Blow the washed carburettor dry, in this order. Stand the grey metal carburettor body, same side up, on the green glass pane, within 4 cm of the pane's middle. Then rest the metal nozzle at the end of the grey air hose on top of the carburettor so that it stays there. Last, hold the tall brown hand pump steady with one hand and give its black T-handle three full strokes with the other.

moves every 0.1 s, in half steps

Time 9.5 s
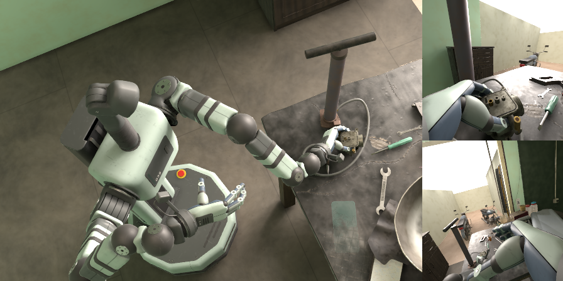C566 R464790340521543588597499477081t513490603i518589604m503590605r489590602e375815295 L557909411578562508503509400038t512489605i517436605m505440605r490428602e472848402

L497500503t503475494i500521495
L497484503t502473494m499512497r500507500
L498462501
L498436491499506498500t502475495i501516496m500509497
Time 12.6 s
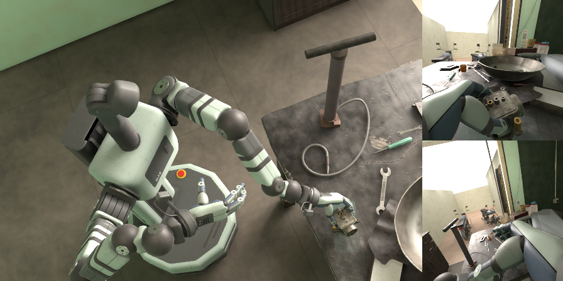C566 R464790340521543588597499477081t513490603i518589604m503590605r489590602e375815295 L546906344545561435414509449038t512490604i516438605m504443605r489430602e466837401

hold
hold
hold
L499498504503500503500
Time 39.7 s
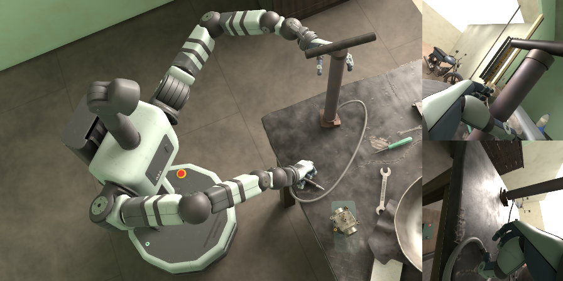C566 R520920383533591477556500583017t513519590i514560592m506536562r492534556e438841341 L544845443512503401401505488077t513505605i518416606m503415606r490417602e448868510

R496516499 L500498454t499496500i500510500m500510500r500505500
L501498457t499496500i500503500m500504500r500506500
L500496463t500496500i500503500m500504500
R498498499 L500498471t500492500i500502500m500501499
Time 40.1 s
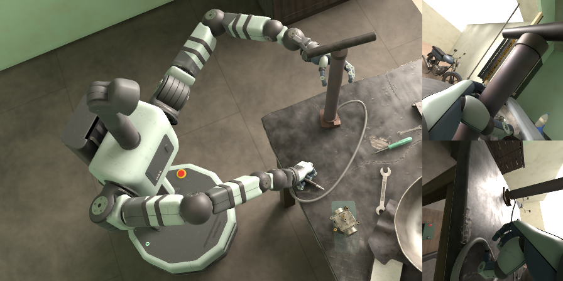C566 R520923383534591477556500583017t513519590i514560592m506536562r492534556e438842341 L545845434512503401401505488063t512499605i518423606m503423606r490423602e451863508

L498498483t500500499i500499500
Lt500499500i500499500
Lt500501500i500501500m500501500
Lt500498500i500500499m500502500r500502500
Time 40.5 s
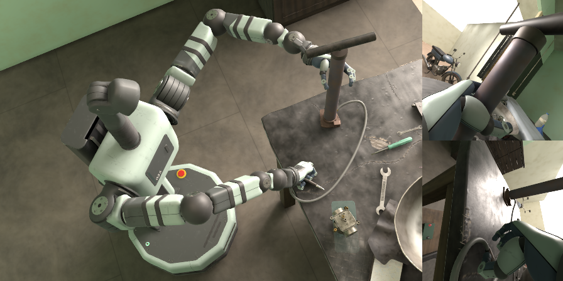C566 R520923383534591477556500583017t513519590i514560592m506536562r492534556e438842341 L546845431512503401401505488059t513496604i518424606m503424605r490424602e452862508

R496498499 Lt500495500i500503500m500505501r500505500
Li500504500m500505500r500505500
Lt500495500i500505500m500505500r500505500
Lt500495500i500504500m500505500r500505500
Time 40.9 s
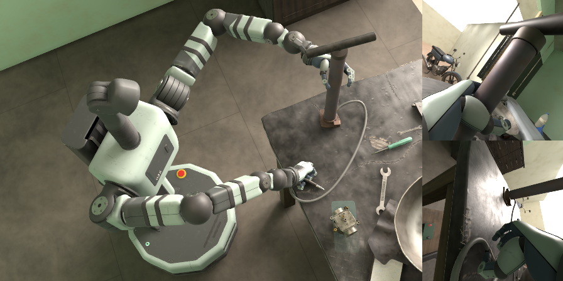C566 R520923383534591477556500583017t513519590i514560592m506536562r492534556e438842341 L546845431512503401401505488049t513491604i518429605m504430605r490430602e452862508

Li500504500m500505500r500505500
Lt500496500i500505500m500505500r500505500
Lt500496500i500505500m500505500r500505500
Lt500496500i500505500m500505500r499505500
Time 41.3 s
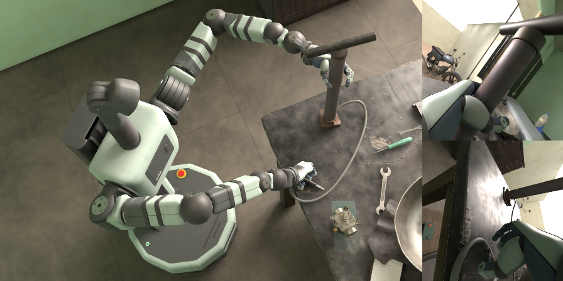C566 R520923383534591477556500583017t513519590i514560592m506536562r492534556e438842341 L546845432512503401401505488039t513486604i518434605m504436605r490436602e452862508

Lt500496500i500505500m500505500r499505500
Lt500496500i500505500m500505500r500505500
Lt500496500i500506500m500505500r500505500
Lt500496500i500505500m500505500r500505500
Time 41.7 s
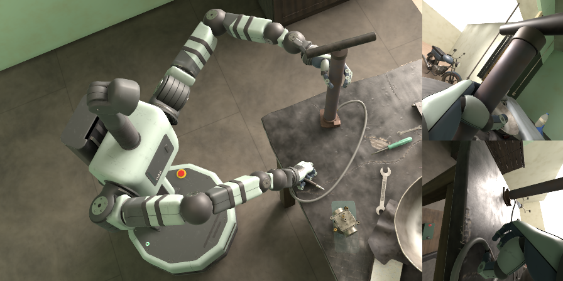C566 R520923383534591477556500583017t513519590i514560592m506536562r492534556e438842341 L546845432512503401401505488028t513482604i518440605m504442605r489442602e452862508

Lt500496500i500506500m500505500r500505500
Lt500496500i500506500m500505500r500505500
Lt500496500i500506500m500505500r500505500
Lt500495500i500501500m500505500r500505500
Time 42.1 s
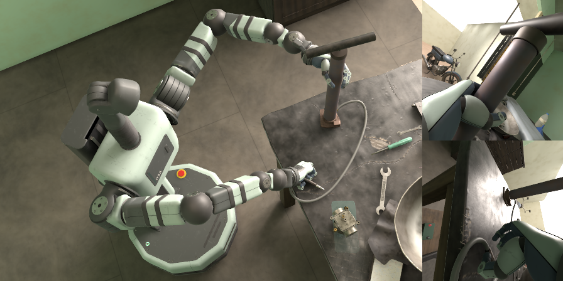C566 R520923383534591477556500583017t513519590i514560592m506536562r492534556e438842341 L546845432512503401401505488018t513478605i518447606m504448605r489448602e452862508

Lt500495500i500499500m500505500r500505500
Lt499500500m500505500r500505500
Lm500505500r500505500
Lt500502500m500505500r500505500
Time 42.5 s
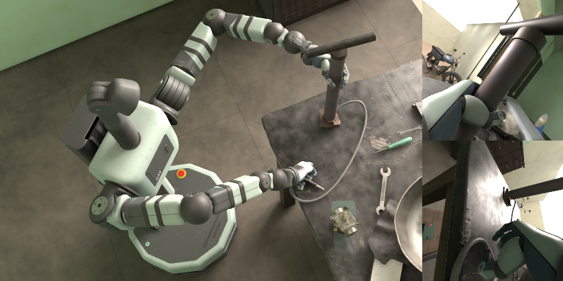C566 R520923383534591477556500583017t513519590i514560592m506536562r492534556e438842341 L546845432512503401401505488015t512477605i518444606m504454605r489454602e452862508

Lm500505500r500505500
Lt501487497i500508498m500502499r500501500
Lt502474491i499515495m500504497r501502499
Lt504467485i499519493m500506495
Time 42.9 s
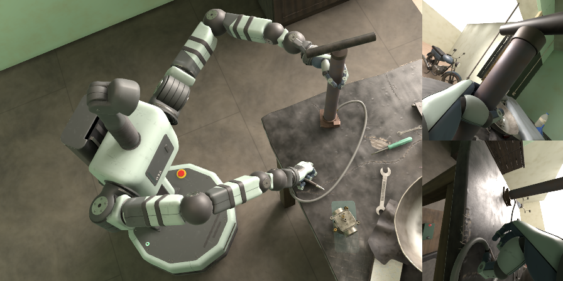C566 R520923383534591477556500583017t513519590i514560592m506536562r492534556e438842341 L545845431512503401401506488003t513469603i517450604m504459604r490456602e452862508

Lt503473487i499515494r501505497
Lt503477489r501507497
Lt502479491i500512496m500501500
Lr500504498
hold
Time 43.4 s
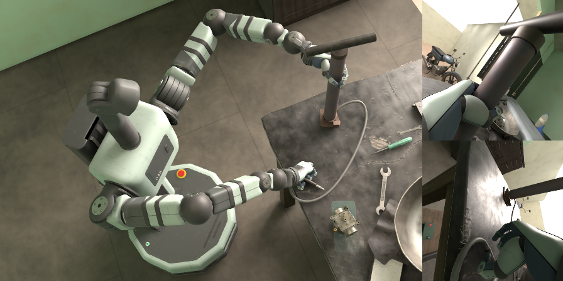C566 R520923383534591477556500583017t513519590i514560592m506536562r492534556e438842341 L546845431513503401401506488000t514468602i518452603m503461602r490459600e452862508

hold
hold
R496502499
R498504499
R498506499 Lt502478490i499511496m501502499r501502499
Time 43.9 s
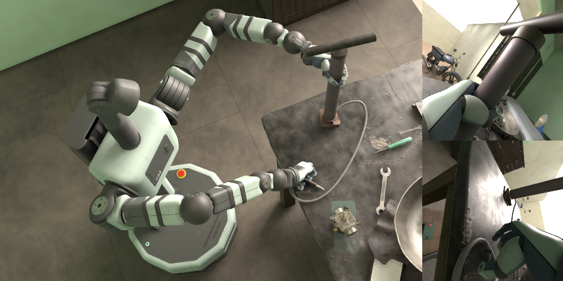C566 R520923383534591477556500583017t513519590i514560592m506536562r492534556e439843341 L546845431513503401401506488000t514468602i518452603m503461602r490459600e452862508

R496506499
R496506499
R496504499
R498504499
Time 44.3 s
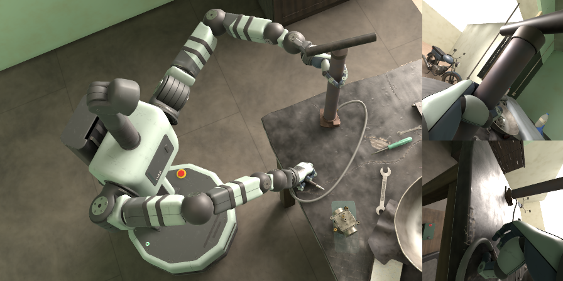C566 R520925383534591477556500583017t513519590i514560591m506536562r492534556e439844341 L546845431513503401401505488000t514467602i517453602m504461602r490458600e452862508

R496506499
R496498499
hold
hold
L496498499t501479491i500510497m500503498
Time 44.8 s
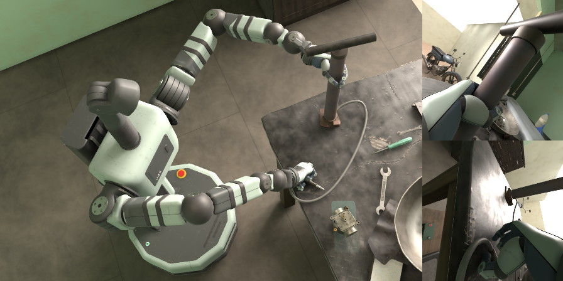C566 R520925383534591477556500583017t513519590i514560591m506536562r492534556e439844341 L546845431513503401401506488000t514467602i517453602m504461602r490458600e452862508

hold
Ri500501500
Rt501501500i500500501
Rt501504500i500496500
Rt501505500
Ri501495500
Ri500495500
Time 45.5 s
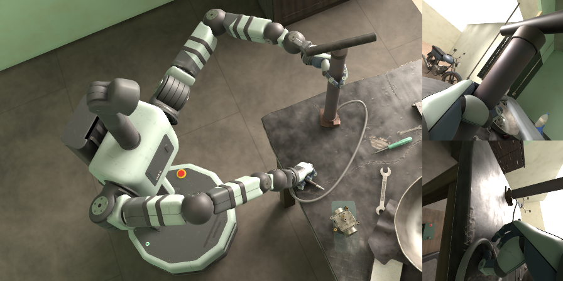C566 R520925383534591477556500583012t514522590i514557591m506536562r492534556e439843341 L546845432512503401401505488000t513467602i518452603m504462601r490458600e452862508

Ri501495500
Rt500501500i501495500
Rt500502500i501495500
Rt500503500i500495500
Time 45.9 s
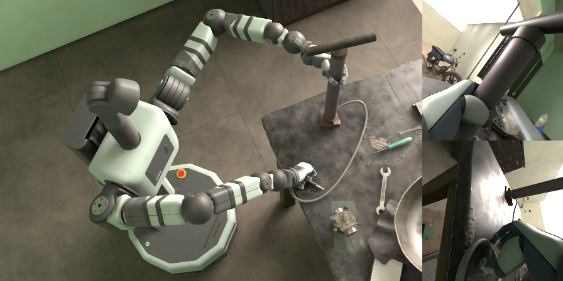C566 R520925383534591477556500583006t515525590i515551591m506536562r492534556e439843341 L546845432512503401401505488000t513467602i518452603m504462601r490458600e452862508

Rt500503500i500495500
Rt500503500i500496500
Rt500503500i500496500
Rt500504500i501496500
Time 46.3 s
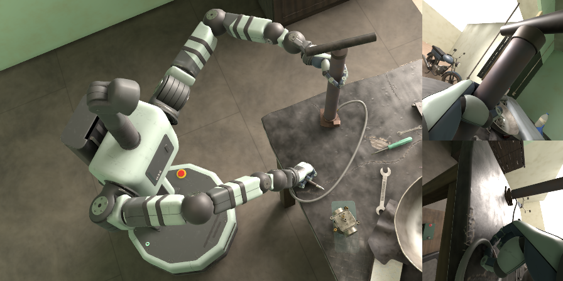C566 R520925383534591477556500583002t515527591i515547592m506536562r492534556e439843341 L546845432512503401401505488000t513467602i518452603m504462601r490458600e452862508

Rt500504500i501495500
Rt500505499i501495499
Rt500504498i500496498
Rt501507496i501493496m500500498r500500498
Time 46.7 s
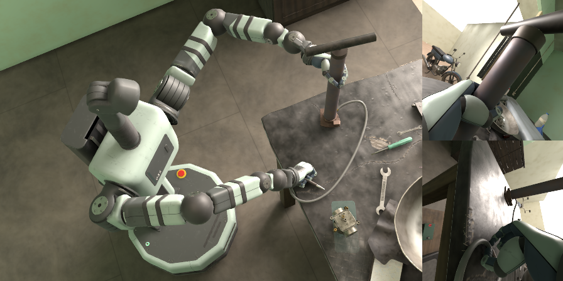C566 R520924383534591477556500583001t514528592i516546593m506536562r492534556e439843341 L546845432512503401401505488000t513467602i518452603m504462601r490458600e452862508

Rt501510495i502491495m500500497
Rr500500497
Rm500500497
Rm500500497r500500498
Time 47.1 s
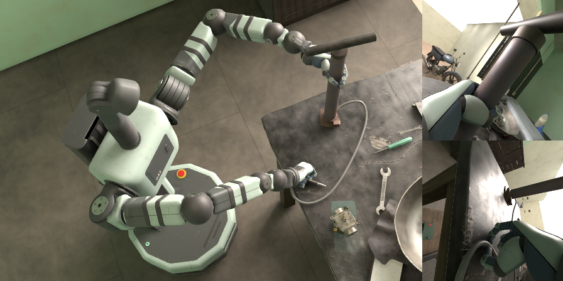C566 R521924383534591477556500583000t516528591i521544592m506536559r492534553e439843341 L546845432512503401401505488000t513467602i518452603m504462601r490458600e452862508

Ri496493496r500500498
Rm500500497r500500498
Rr500500498
Rt500509496m500500497r500500498
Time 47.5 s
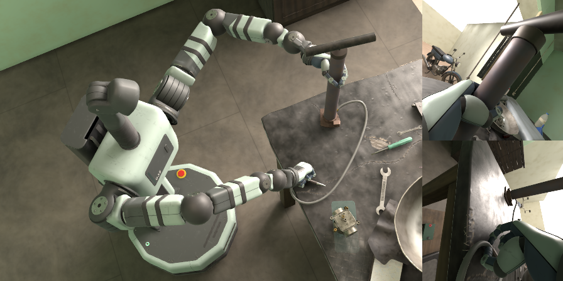C566 R520924383534591477556500583000t515528591i518545592m506537556r492534551e439843341 L545845432512503401401505488000t513467602i518452603m504462601r490458600e452862508

Rr500500498
Rm500501498r500501498
Rr500501498
hold
Rr500501499
Rr500501499
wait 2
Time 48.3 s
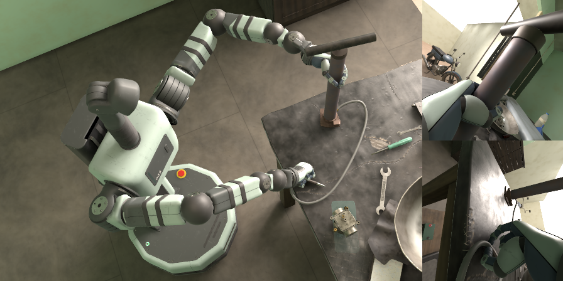C566 R520924383534591477556500583000t515528591i518545592m506538553r492536547e439843341 L545845432512503401401505488000t513467602i518452603m505462601r490458600e452862508

hold
hold
Lm500503498r500502499
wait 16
R499482498
R499460498
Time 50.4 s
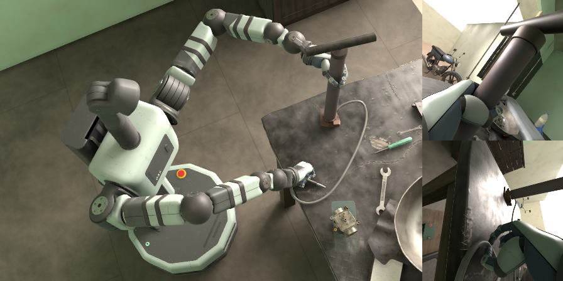C566 R520922383533591477556500583001t515528591i518545592m506538553r492536547e439843341 L546845432512503401401505488000t513467602i518452603m505462601r490458600e452862508

R499438498501502498500t500508496i499493496
R497426497503504497500t500506497i498495497
R499412496508506494500t500505498i499496498m500500501r500500501
R502400492511508490500 L496494499
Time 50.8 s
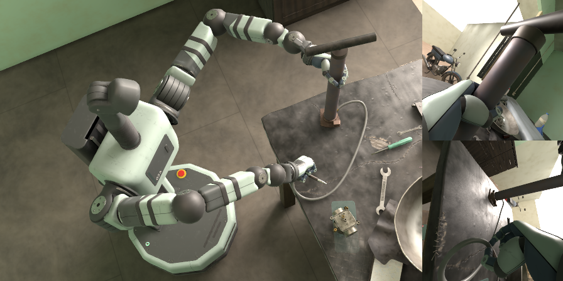C566 R521905383536591479559495581001t514528591i516545592m506538553r492536547e435833340 L546845432512503401401505488000t513467602i518452603m505462601r490458600e452862508

R500396492511508489500m500500502r500499502 L497482497
R500394492511510489500 L495466495
R500392492511510489500e473464484 L493452486501498498500
R499390489512510487500 L486448474501496496500
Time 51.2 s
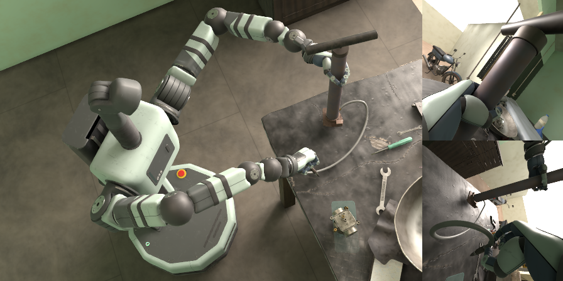C566 R523883381542589484564483575001t515528591i517546593m506538555r492535549e428823336 L546840430513503401401505487000t512467602i518452603m505462601r490458600e453860507

R499394487512510487500 L480460451503494497500
R505396483512510487500 L476476434502492499500
R516406471514510487500 L476488421502490501500
R528420458514510487500 L475494415502490501500
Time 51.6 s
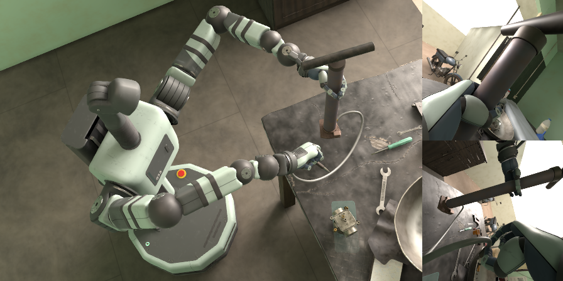C566 R526862377549586489567470568001t515528591i517546593m506538555r492535549e422817333 L542836415520503402402505481000t512467602i518452603m505462601r490458600e456854504

R540438444514510487500 L474494410502490499500t503480491i500510497m499504497
R546460436511510489500 L474494412502490499500
R552476431511510489500 L474494412502490501500m500503498
R552486429509510488500 L475492415502488501500m501500501
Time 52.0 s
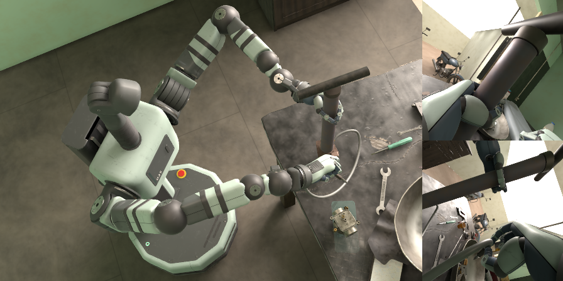C566 R538854363556583493569459560001t515528591i517546593m506538555r492535549e425821330 L538837396527503404404505473000t512467601i518452603m504463600r490458600e462843496

R550490431509510488500i500495497 L475494415502488501500
R546490436509508490500 L473492414502490499500i499509497m500502499
R537492448506506491500 L476494421502490499500
R522494464506504493500 L480498435502492501500e524468432
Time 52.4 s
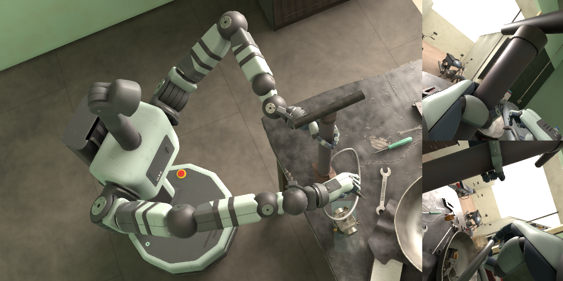C566 R548853351560579495569451553001t514528591i516545592m506538555r492535549e431830330 L535837378534502406406506466000t512467601i518452603m504462601r490458600e468831481

R507496483 L485506455504494501500e520484449
L488516474e514492464
L490518489
L492518498504498499500
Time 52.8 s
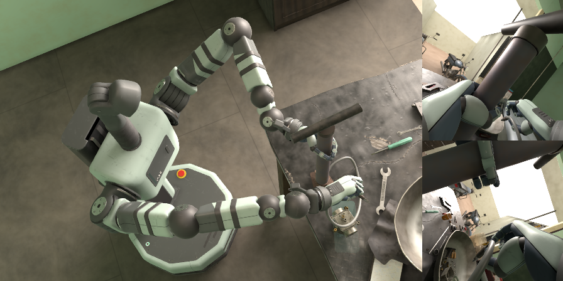C566 R550852350561579495569450552001t514528591i516545592m506538555r492535549e432832330 L533841373536503407407506464000t512467601i518452603m504462600r490458600e471830474

L496508501t504480492
L496498499504500501500
hold
hold
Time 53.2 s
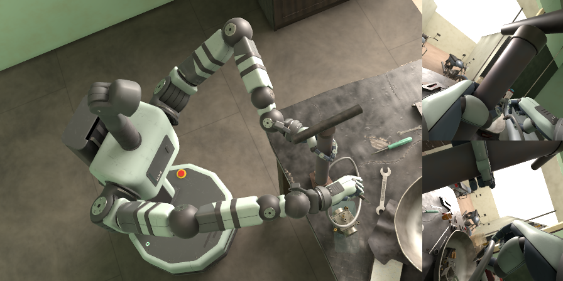C566 R550852350561579495569450552001t514528591i516545592m506538555r492535549e432832330 L534843372536504407407506464000t513468601i518452603m504462600r490458600e471830474

hold
R494496500
L494494498
L494492498
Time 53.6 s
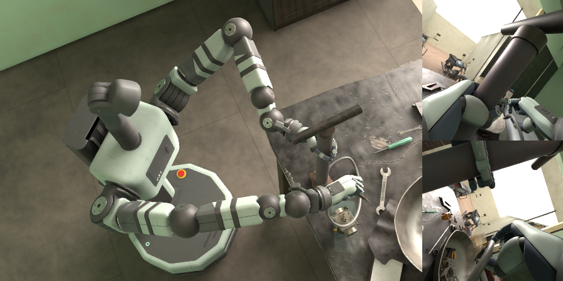C566 R550852350561579495569450552001t514528591i516545592m506538555r492535549e432832331 L534843372536504407407506464000t513468601i518452603m504462600r490458600e471830474

R492498498
hold
hold
L494494500
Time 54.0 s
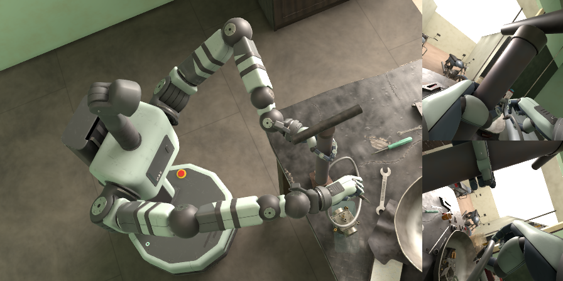C566 R550852350561579495569450552001t514528591i516545592m506538555r492535549e432832330 L533842372536504407407506464000t513468601i518452603m504462600r490458600e471830474

hold
hold
R500506485503502495500 L494498498
R508518469507504489500 L494502498
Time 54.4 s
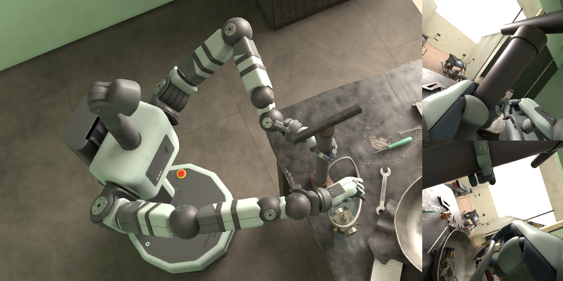C566 R551853348563578496568448551001t514528591i516545592m506538555r492535549e432833330 L533843373536504407407506464000t513468601i518452603m504462600r490458600e471830474

R513532460509504488500 L494504498
R513542460507502489500 L496502499
R507552473503496495500 L496500499
R499558487501492498500 L494500500t505479492m500501500
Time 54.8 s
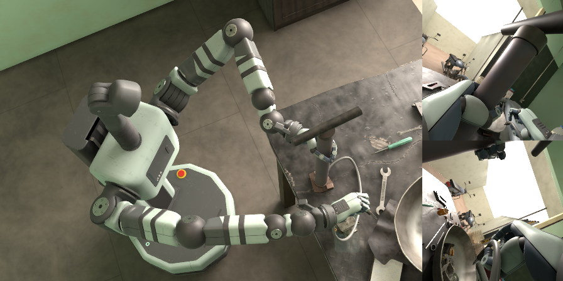C566 R555864342567574500565442549001t514528591i516545592m506538555r492535549e435842325 L534845372536504407407506464000t513468602i518452603m504462600r490458600e472831474

R493562494498490501500
R490562497497490503500 L494498500
R488560505494494509500
R486558515488498513500
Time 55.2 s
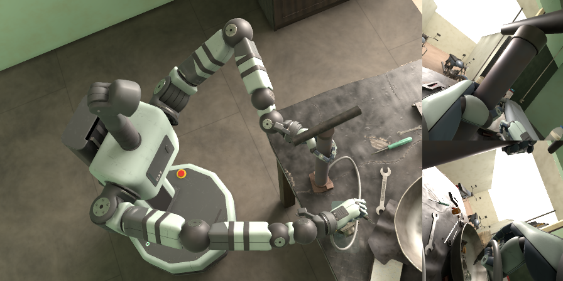C566 R554878342563577500565447555001t514528591i516545592m506538555r492535549e437849324 L533845372536504407407506464000t513468602i518452603m504462601r490458600e472831474

R480552528485502519500 L496498499
R475548533484506521500
R476538527485506519500e506494522
R483526518488506513500
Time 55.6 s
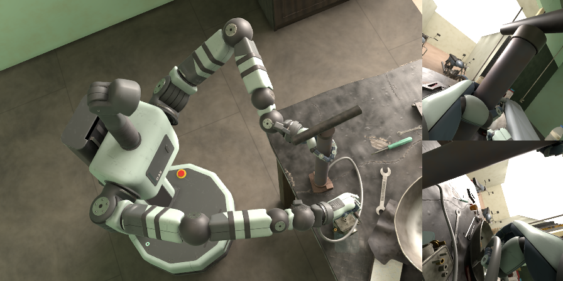C566 R550888348552585489573463558001t514528591i516545592m506538555r492535549e437846328 L533845373536504407407506464000t514468602i518452603m504462601r490458600e472831474

R487514509494504509500
hold
hold
hold
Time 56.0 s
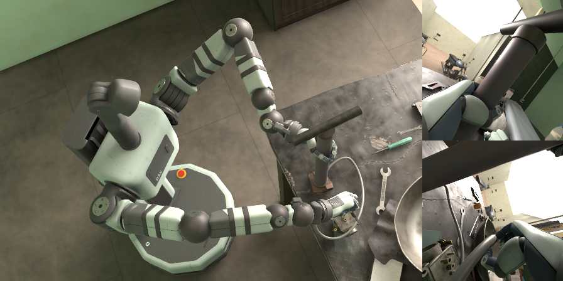C566 R549889348549586486574466558001t514528591i516545592m506538555r492535549e437845329 L533845372536504407407506464000t514468602i518452603m504462601r490458600e472831474

hold
hold
R494498500
hold
